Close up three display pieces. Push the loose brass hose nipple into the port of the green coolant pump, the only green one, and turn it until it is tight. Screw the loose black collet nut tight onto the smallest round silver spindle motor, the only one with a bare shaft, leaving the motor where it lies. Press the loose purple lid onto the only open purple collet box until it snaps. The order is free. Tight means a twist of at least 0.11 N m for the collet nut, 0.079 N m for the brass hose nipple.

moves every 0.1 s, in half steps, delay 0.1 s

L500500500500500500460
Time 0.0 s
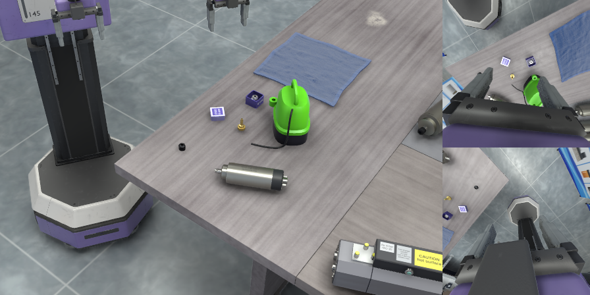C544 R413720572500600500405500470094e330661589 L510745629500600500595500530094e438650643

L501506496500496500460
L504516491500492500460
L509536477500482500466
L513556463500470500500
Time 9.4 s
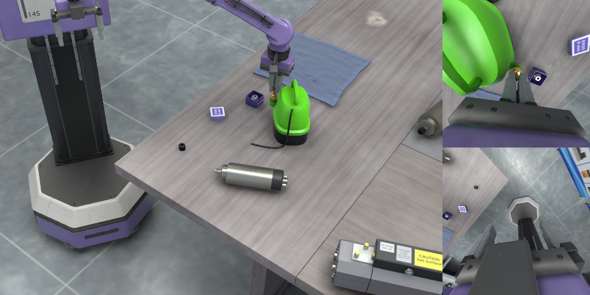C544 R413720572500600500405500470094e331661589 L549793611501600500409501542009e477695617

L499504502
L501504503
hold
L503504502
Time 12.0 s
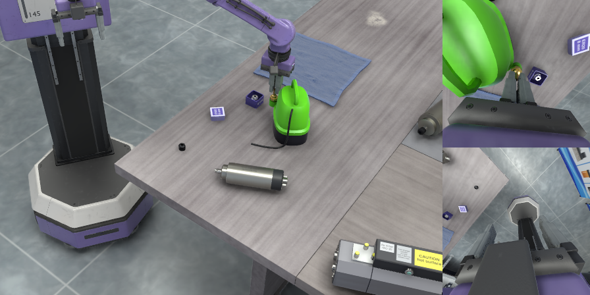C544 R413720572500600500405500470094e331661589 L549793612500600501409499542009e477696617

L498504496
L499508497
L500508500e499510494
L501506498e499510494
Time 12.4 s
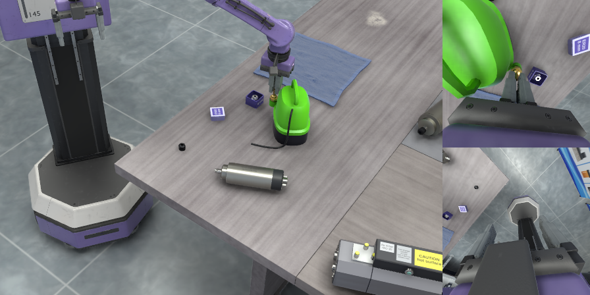C544 R413720572500600500405500470094e331661589 L549794612500600501409500542009e477696617

Le498506496
hold
hold
L501504498500508500500
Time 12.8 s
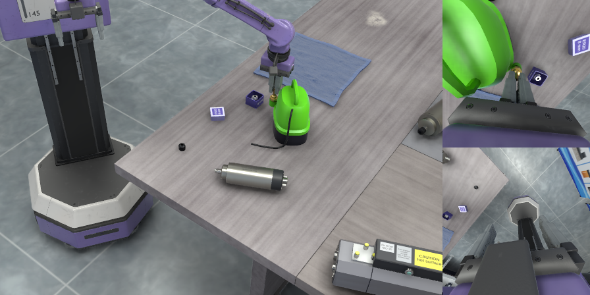C544 R412720572500600500405500470094e331661589 L549794612500600500409500542009e477696616

L501504498500520500500
L501504498500542500500
L501504498500566500500
L501504498500594500500
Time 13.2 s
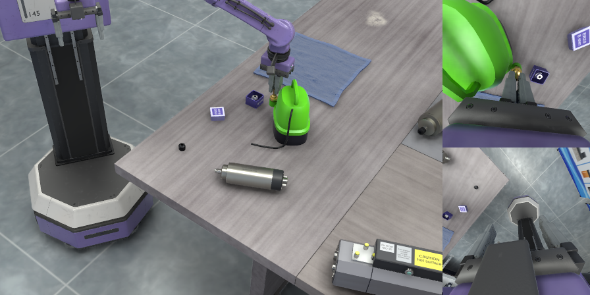C544 R412720572500600500405500470094e331661589 L549794612500600500415500553009e477696616

L501504498500618500500e508490510
L501504498500632500500
L501504498500640500500
L500504500500642500500e511488515
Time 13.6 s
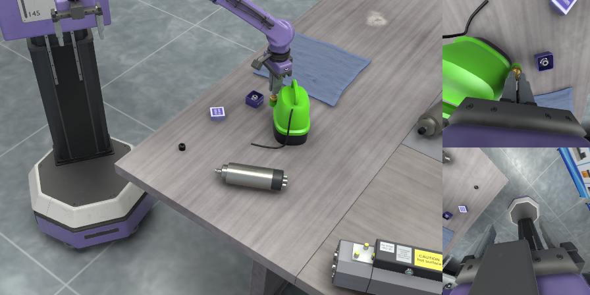C544 R413720572500600500405500470094e331661589 L549794612501600500472500596009e479694619

L500504500500642500500
L500504500500642500500
L500504500502642501500e514490519
L500504500502642501500
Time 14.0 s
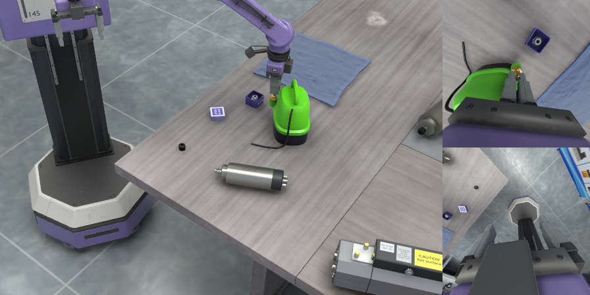C544 R413720572500600500405500470094e331661589 L549794611501600500539500592009e480692621

L500504500502642501500
L500504500500642500500
L500504500500644500500e516486526
L500504500500644500500
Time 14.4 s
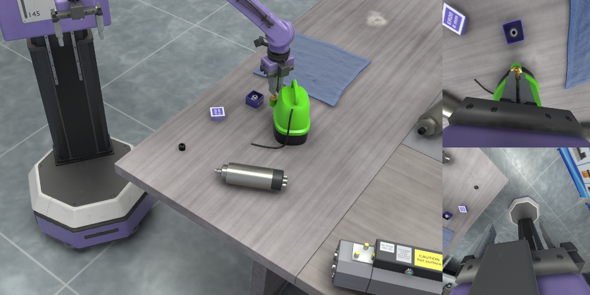C544 R413720572500600500405500470094e331661589 L549794611501600500596499529009e483689626

L500504500502642501500
L502504501502642501500
L502504501500642500500e521492534
L502504501500642500500
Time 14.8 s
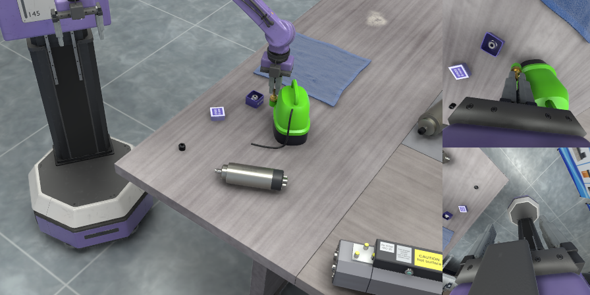C544 R412720572500600500405500470094e331661589 L549794611500600500588500453009e486687631

L502504501500642500500
L502504501500642500500
L502504501500644500500
L503504499500644500500e523498540
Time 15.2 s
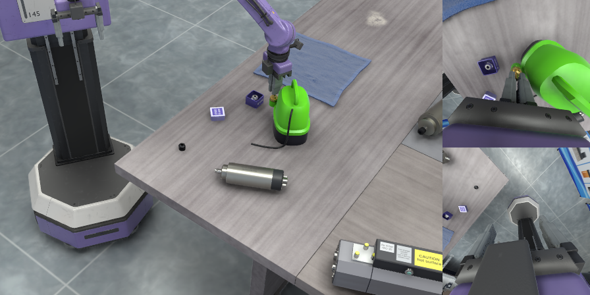C544 R412720572500600500405500470094e331661589 L549794611501600500530500405009e489686637

L503504499500642500500
L502504501500642500500e535506565
L502504501500640500500e548516593
L503504499499626502500e550528604
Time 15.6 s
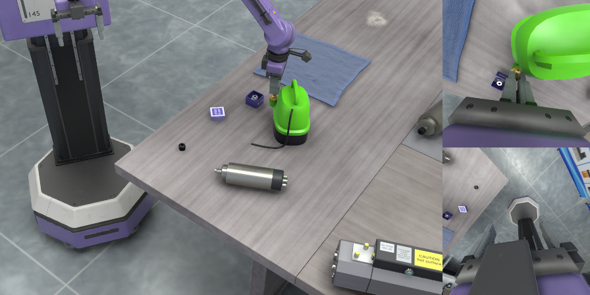C544 R412720572500600500405500470094e331661589 L549794612501600501454501411009e494686646

L503504499499604502500e545536597
L503504499499568502500
hold
hold
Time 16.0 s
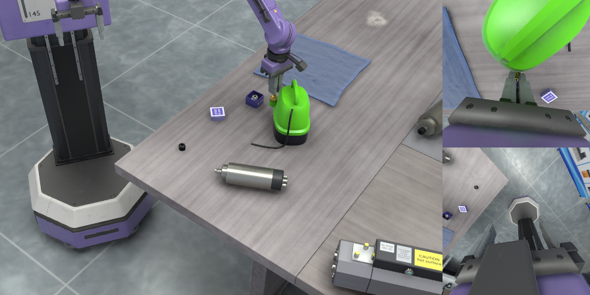C544 R413720572500600500405500470094e331661589 L549794612500600500419500441009e499690658

hold
hold
hold
L501502498500500500510e503504509
L501496498500500500506e504504515
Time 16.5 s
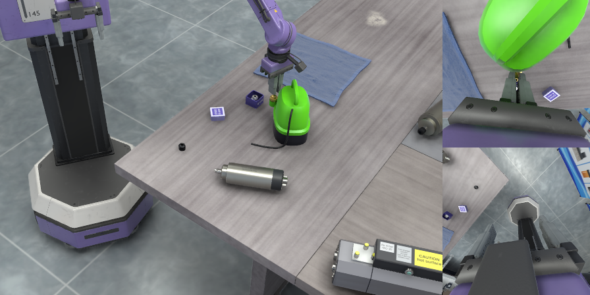C544 R412720572500600500405500470094e331661589 L549794612500600500418500442014e499690658

L501484498500496500500e504502522
L500470500500486500500e501496527
L499470502500464500500e499492519
L499480502500438500500e495488504
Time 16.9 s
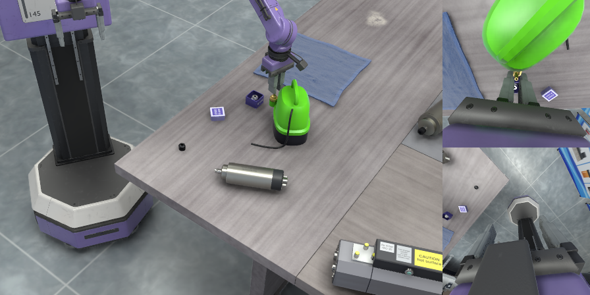C544 R413720572500600500405500470094e331661589 L549791611500600500422500437015e500690662

L499492502500406500500
L501500498500382500500
L501500498500366500500
L500500500500358500500
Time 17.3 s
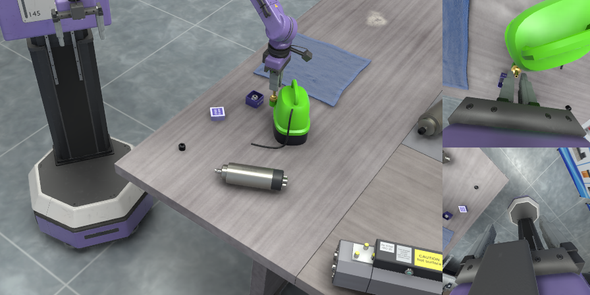C544 R413720572500600500405500470094e331661589 L549790612500600500460500408015e499688660

L500498500500356500500
L499498502500356500500
L500498500500356500500
L500500500500356500500
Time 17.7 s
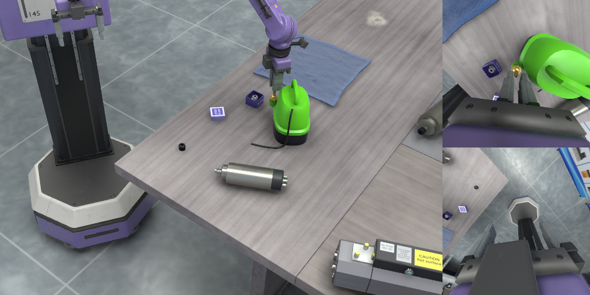C544 R413720572500600500405500470094e331661589 L549790612500600500547500412015e494684650

L498500499500356500500
L498500499500356500500
L500500500500356500500
L500498500500356500500
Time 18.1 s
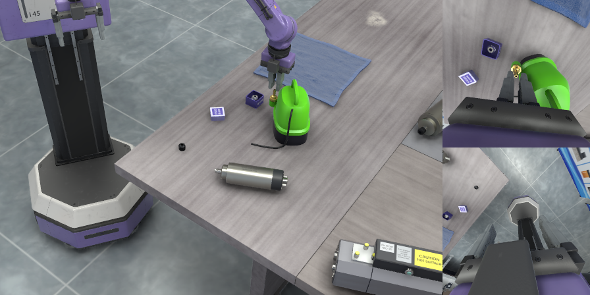C544 R413720572500600500405500470094e331661589 L549790611500600500593500463015e492683644

L500500500500356500500
L500500500500356500500
L500500500500356500500
L500500500500356500500e476510454
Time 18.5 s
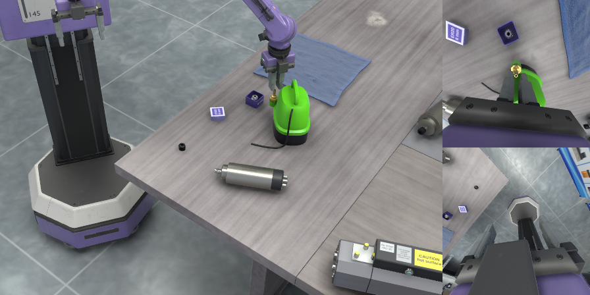C544 R413720572500600500405500470094e331661589 L549790612500600500587500549015e487683636

L500498500500356500500
L498498499500356500500
L500500500500356500500
L500500500500360500500
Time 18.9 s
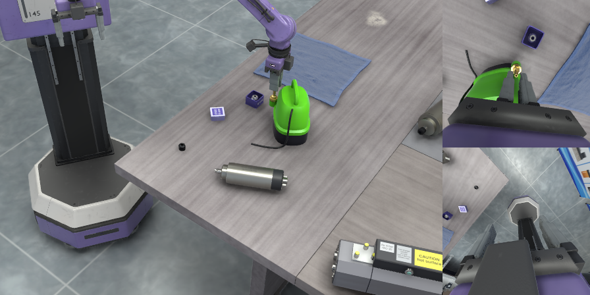C544 R413720572500600500405500470094e331661589 L549790611500600500525500597015e483685629

L500500500500374500500
L500502500500394500500
L500514500498426499500
L500528500498454499500
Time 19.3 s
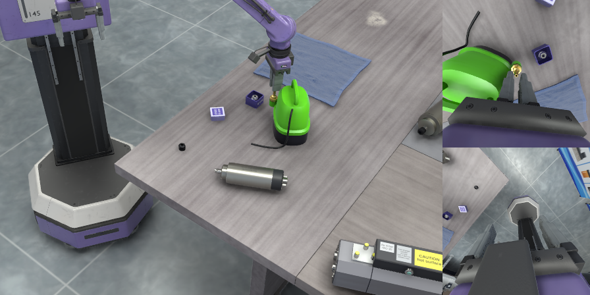C544 R413720572500600500405500470094e331661589 L549790611500600500468500595015e482687626

L500528500e501522488
L500518500500490500500
hold
hold
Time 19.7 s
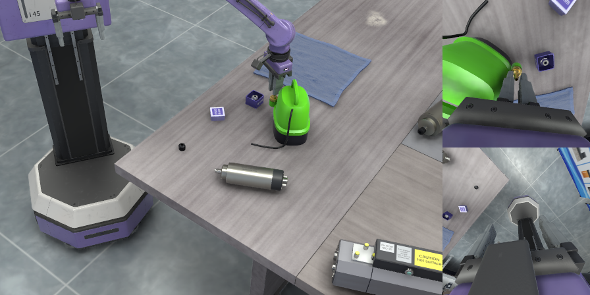C544 R413720572500600500405500470094e331661589 L549794612501600500454500589015e482690624

hold
L500500500500500500494
hold
hold
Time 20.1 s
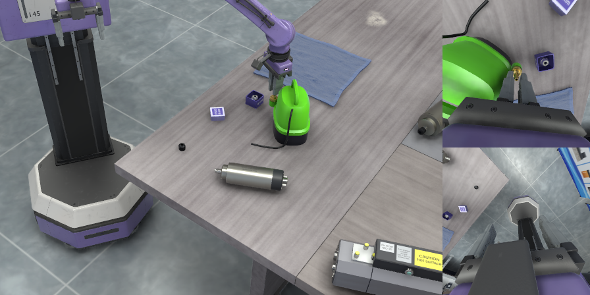C544 R413720572500600500405500470094e331661589 L549794612501600500454500589009e482690624

L500500500500500500497
hold
L500500500500500500497
L500500500500500500497
hold
L500502500500502500500
L500504500500510500500
L500506500500522500500
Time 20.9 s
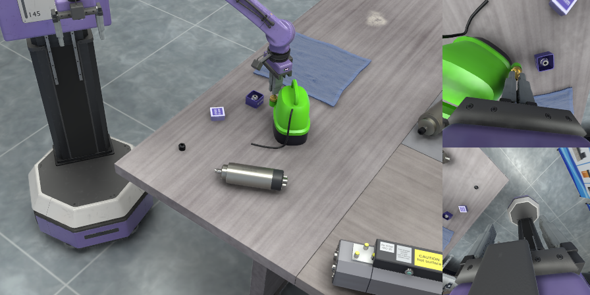C544 R413720572500600500405500470094e331661589 L549794612501600500455500589009e482690624

L500506500500542500500
L500506500500566500500
L500506500500596500500
L500506500502620501500
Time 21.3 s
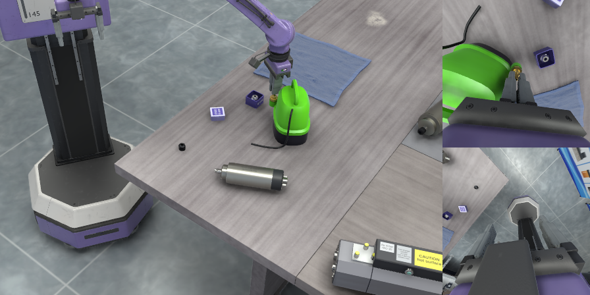C544 R412720572500600500405500470094e331661589 L549794612501600500472500596009e482690625

L500506500502636501500
L500506500502644501500
L500506500499646502500e522492532
L500506500501646503500
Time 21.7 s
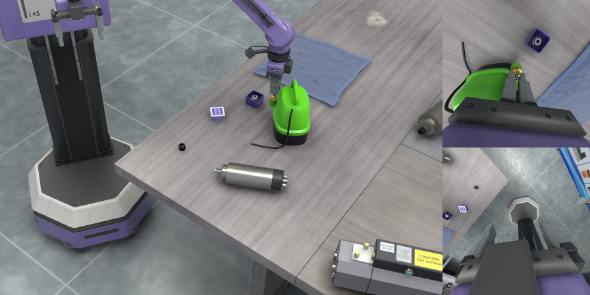C544 R412720572500600500405500470094e331661589 L549794611501600500539499592009e485688630

L500506500502646501500
L500506500500646500500
L500506500500646500500
L500506500500646500500
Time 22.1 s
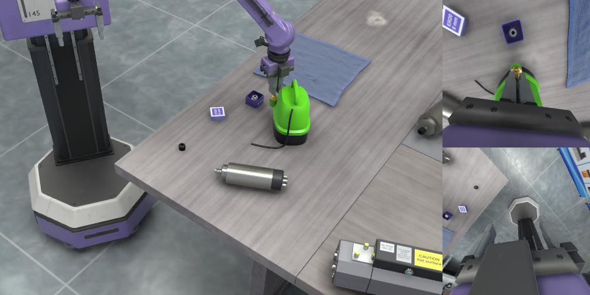C544 R412720572500600500405500470094e331661589 L549794611501600500596499527009e489686637

L502506501500646500500
L502506501500648500500
L502506501500648500500
L502506501500648500500
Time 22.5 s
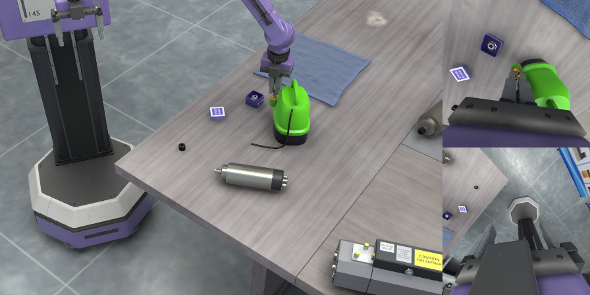C544 R412720572500600500405500470094e331661589 L549794611500600500586500449009e493686644

L502506501500646500500
L502506501500646500500
L500506500500646500500
L501506498500646500500
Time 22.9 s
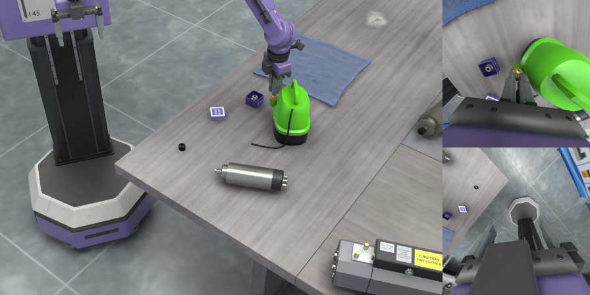C544 R412720572500600500405500470094e331661589 L549794612501600500523500403009e497688652

L501506498500646500500
L501506498500644500500
L501506498499630502500
L501506498500608500500e518532544
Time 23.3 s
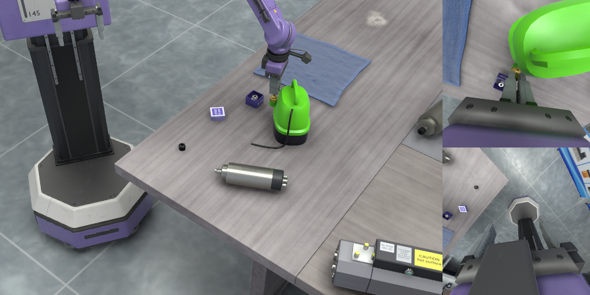C544 R413720572500600500405500470094e331661589 L549794612501600500456501410009e499690658

L500506500500572500500
hold
L500504500
hold
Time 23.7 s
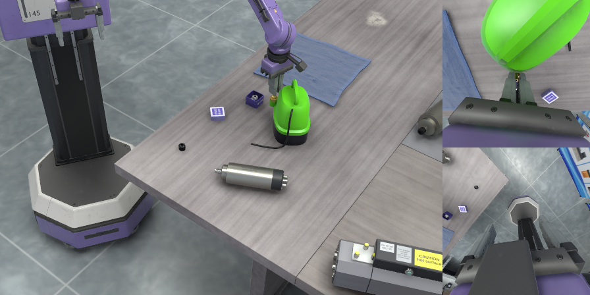C544 R413720572500600500405500470094e331661589 L549794611501600500420501441009e501694664

hold
L500502500502502501506e503508507
L500496500e504510512
L500472500e501502523
